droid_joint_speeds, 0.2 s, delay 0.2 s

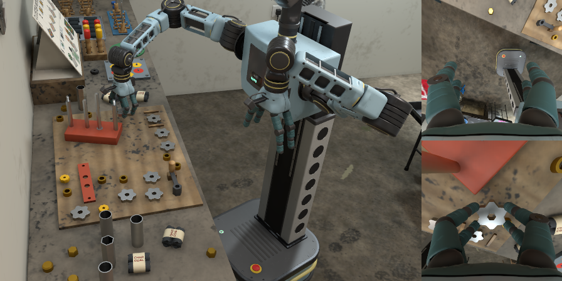R joints 108 74 -122 100 -88 74 -74, 449 -397 74, 0 0 -100, 15 -99 0, 39, tips 19 -28 130, 19 28 131, -19 29 131, -19 -29 131. L joints 138 66 -104 109 -61 113 -44, 377 293 364, 0 0 -100, 0 -100 0, 112, tips 19 66 131, 19 -66 131, -19 -66 131, -19 66 131. Torso joints 641. Base. Camera 1104 984 1051, -50 -64 -59, -81 58 6

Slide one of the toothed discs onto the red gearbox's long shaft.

[0.15, -0.40, 0.24, -0.46, 0.22, 0.40, 0.64, 0.78, 0.000, 0.000, 0.000, 0.000, 0.000, 0.000, 0.000, 0.000, 0.000, 0.000, 0.000, 0.000, 0.00, 0.00, 0.00, 0.00, 0.00, 0.00, 0.00, 0.00, 0.000, 0.000, 0.000, 0.000, 0.000, 0.000, 0.000, 0.000, 0.000, 0.000, 0.000, 0.000, 0.000, 0.000, 0.000, 0.00]
